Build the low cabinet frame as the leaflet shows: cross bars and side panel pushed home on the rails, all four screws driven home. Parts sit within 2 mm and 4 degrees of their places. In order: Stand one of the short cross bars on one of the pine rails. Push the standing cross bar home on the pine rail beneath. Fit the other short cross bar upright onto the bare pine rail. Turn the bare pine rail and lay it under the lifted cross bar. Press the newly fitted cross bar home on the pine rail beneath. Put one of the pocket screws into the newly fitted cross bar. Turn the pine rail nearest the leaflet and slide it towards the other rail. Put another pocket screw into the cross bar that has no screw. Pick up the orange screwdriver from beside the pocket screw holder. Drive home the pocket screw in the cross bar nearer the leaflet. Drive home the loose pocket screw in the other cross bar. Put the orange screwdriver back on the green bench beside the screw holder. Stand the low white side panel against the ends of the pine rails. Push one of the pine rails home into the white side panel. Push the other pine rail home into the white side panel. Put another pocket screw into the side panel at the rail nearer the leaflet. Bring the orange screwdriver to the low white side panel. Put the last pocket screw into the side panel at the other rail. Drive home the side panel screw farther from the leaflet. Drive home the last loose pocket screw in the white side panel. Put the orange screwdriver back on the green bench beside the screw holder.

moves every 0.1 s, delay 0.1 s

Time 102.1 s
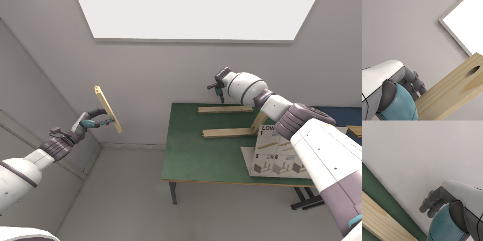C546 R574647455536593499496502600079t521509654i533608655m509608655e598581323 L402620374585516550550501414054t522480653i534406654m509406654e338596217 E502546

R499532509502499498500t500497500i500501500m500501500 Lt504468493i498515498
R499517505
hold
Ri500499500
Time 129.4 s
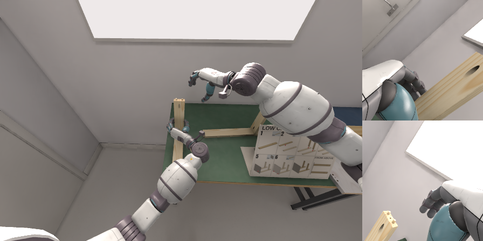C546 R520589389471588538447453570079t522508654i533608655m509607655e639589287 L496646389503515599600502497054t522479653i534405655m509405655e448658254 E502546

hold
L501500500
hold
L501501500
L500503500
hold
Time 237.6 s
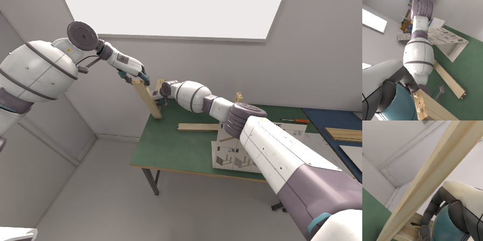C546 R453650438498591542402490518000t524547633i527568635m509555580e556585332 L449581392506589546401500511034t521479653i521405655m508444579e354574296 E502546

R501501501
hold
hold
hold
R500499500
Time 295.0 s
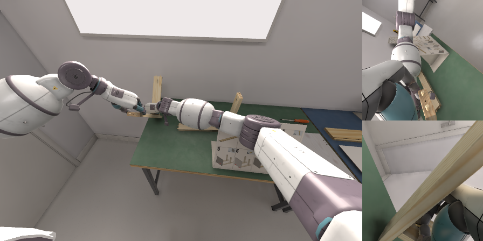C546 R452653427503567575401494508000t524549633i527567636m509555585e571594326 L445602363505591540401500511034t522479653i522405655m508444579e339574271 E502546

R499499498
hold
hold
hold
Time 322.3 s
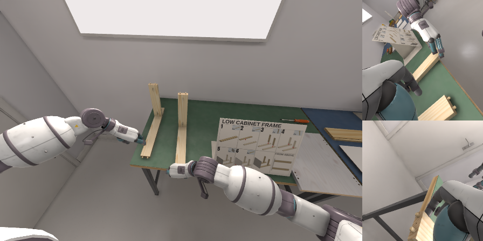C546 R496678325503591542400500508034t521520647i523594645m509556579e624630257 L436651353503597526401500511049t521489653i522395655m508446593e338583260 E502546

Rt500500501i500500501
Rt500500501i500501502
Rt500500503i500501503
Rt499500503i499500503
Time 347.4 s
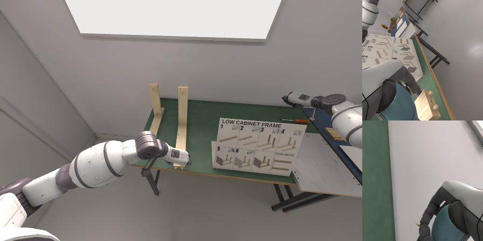C546 R679634425531574560434472569000t524548633i528566635m509555581e652583269 L497656328502596529400500506034t522479653i522405655m508444578e366617275 E502546

R457470514506498510500 L501452516503500500500e503486523
R455475512505498509500 L501452519503500500500e504485524
R453477510505498508500 L501453521503500500500e506485525
R451479509505498508500 L501453524503500500500e507484526
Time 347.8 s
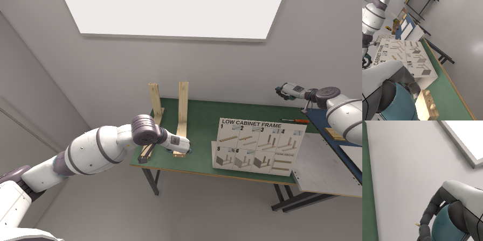C546 R662623431520573566437458565000t524548633i528566635m509555581e653582269 L497638334502594533400500506034t522479653i522405655m508444578e367611283 E502546

R450484508505498507500 L501456525502500500500e508484526
R449485508505498506500 L502456528503499500500e509483527
R448486508505498506500 L502457530503499500500e510483526
R447489507504498506500 L502459531503500500500e511483526
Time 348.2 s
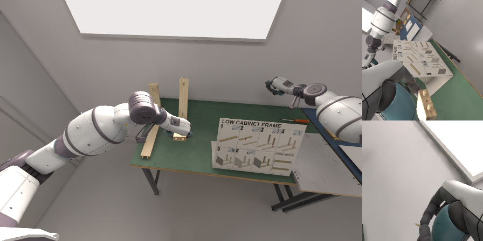C546 R641615435511570571440448561000t524548633i528566635m509555581e653582269 L497620345502593536400500506034t522479653i522405655m508444578e370604294 E502546

R447491506504498505500 L502461533503500500500e511483525
R446493506503498504500 L501462536504499500500e512482524
R445494506503498504500 L502463537504499500500e513483523
R445495506503498504500 L501466537503500500500e513483522
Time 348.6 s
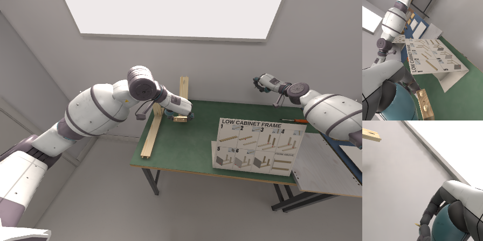C546 R620611438505567574443441557000t524548633i528566635m509555581e652580272 L498604359502592540400500506034t523479653i522405655m508444578e375597305 E502546

R445498505502497503500 L502469537503500499500e513484521
R445498505502497502500 L502472536503500499500
R445498505502497501500 L501475534503499500500
R446501504501496500500e489481525 L501480529503499500500
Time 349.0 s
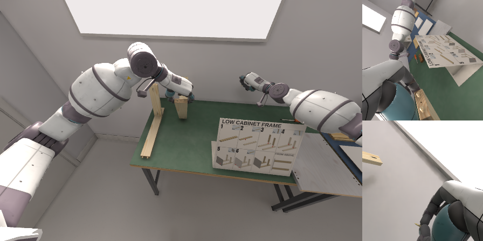C546 R597610440500564577444436553000t524548633i528566635m509555581e651570280 L499591373503590543400500506034t523479653i522405655m508444578e381591313 E502546

R446504503500496499500e486491524 L501486523503500500500
R445506503500495499500e484494525 L501491515
R445505504501494498500 L501494510
R446508504500493496500 L500497505
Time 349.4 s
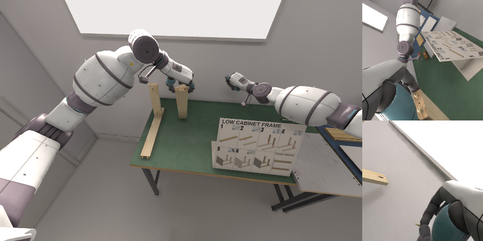C546 R575611442496563578441436549000t524548633i528566635m509555581e646564290 L500584383503589545400500506034t523479653i522405655m508444578e385587318 E502546

R446509504499493495500
R446510503499492494500
R446513502498491493500
R447515501497490491500
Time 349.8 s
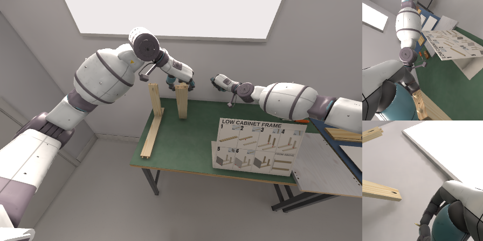C546 R554615443492563577432440543000t524548633i528566635m509555581e637561301 L500584385503589546400500506034t523479653i522405655m508444578e385586318 E502546

R448514501497489489500
R448517500496488487500
R449520499495487486500
R449521498495485484500
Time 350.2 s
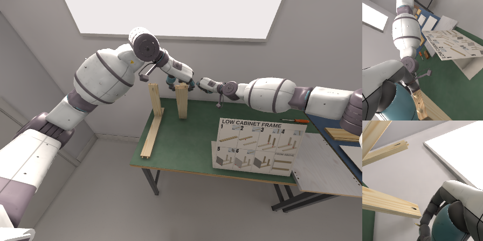C546 R532621443491568573418453533000t524548633i528566635m509555581e626555313 L500584385503589546400500506034t523479653i522405655m508444578e385586318 E502546

R452523497494484483500
R454523497494484482500
R459522496494485482500e452480527
R467518496494487484500e456482522
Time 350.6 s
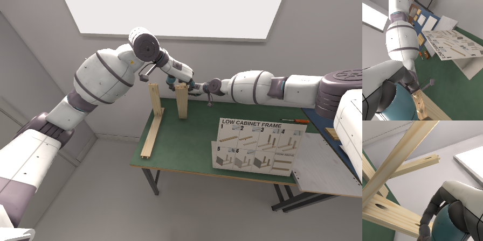C546 R513631442492574566405475517000t524548633i528566635m509555581e609550325 L500584385503589546400500506034t523479653i522405655m508444578e385586318 E502546

R475512497495491487500e466488515
R487508498497495493500e481496508
Re492498504
hold
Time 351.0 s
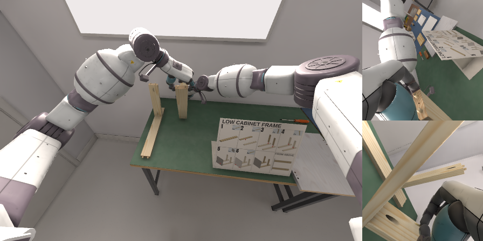C546 R503637441497579561400493504000t524548633i528566635m509555581e596546331 L500584385503589546400500506034t523479653i522405655m508444578e386587318 E502546

hold
hold
R499510494499500499500
R499519490
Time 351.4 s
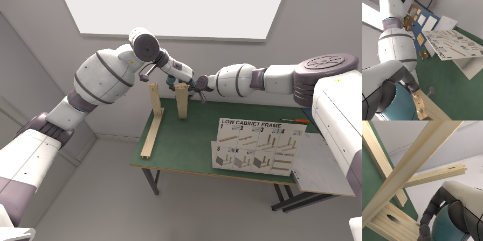C546 R503637441497579561400493504000t524548633i528566635m509555581e595545332 L500584385503589546400500506034t523479653i522405655m508444578e385586318 E502546

R499525488500501499500
R500523492
R499517494
R500513495
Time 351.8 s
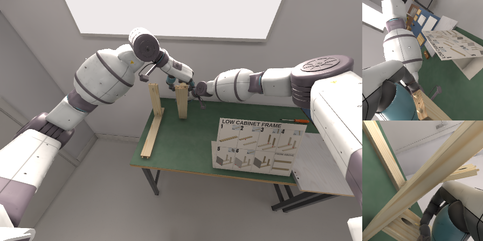C546 R503645437498580561400494505000t524548633i528566635m509555581e595547332 L500584385503589546400500506034t523479653i522405655m508444578e385586318 E502546

hold
hold
R500500500
hold
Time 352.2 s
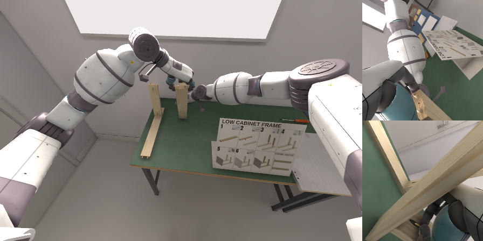C546 R503649436499580561400494505000t524548633i528566635m509555581e595549332 L500584385503589546400500506034t523479653i522405655m508444578e385586318 E502546

hold
hold
R500501499499500500500
R500503497499500499500
R499504495499500499500
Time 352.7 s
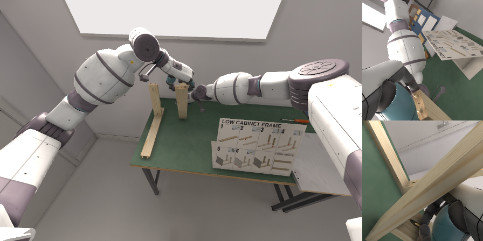C546 R503649436499580560400494505000t524548633i528566635m509555581e595549332 L500584385503589546400500506034t523479653i522405655m508444578e385586318 E502546

R499504495499500500500
R500503496
R501503496499500500500
hold
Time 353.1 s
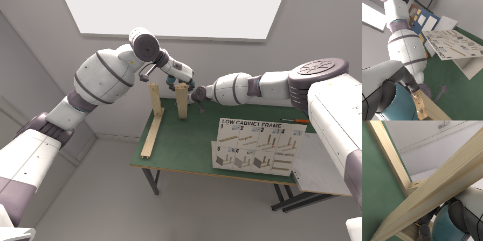C546 R502651434499581559400495505000t524548633i528566635m509555581e595549332 L500584385503589546400500506034t523479653i522405655m508444578e385586318 E502546

hold
Rt501503498i500498499
hold
hold
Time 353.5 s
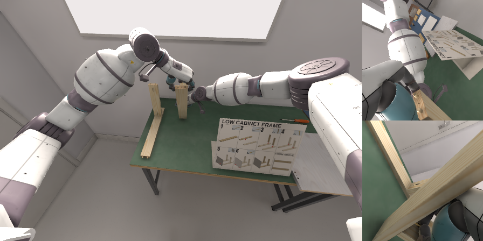C546 R502651433499581559400495505000t524548633i528566635m509555581e595548332 L500584385503589546400500506034t523479653i522405655m508444578e385586318 E502546

R498501500501498503500 Lt501474494
R500501502503497505500
hold
R503501502
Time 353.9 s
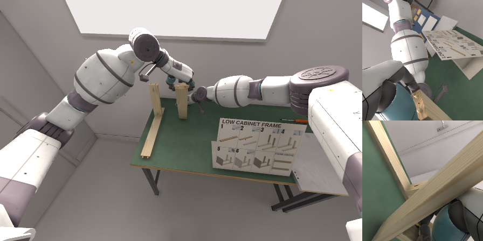C546 R502651434495580560400492503000t524548632i528566635m509555581e598554330 L500584385503589546400500506034t523478653i522405655m508444578e385587318 E502546

R500502501
R499503499500500501500
hold
R500503499
